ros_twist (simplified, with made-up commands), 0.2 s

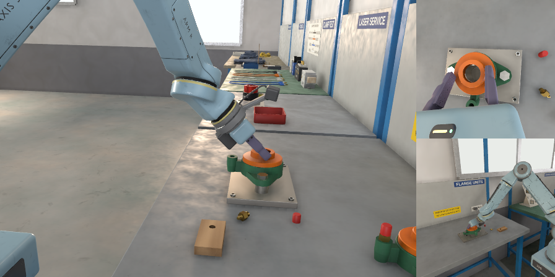R 362 -491 80, 16 -69 -71, -97 -24 1, 58. Camera -343 -457 313, 95 11 -28, 12 -99 2

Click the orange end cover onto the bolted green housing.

twist: {linear: {x: -0.005, y: 0.008, z: 0.016}, angular: {x: 0.02, y: -0.05, z: -0.04}}
gripper: {position: 0.058}
